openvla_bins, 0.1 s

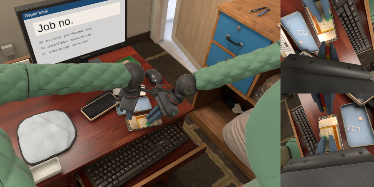R 39 104 1029, -67 64 36, -30 -69 66, 13. L -40 84 994, -6 70 71, -26 68 -69, 13. Base. Camera 824, 4 -70 -71

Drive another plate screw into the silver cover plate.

128 128 128 128 128 128 30 128 128 129 127 157 156 0 128 128 128
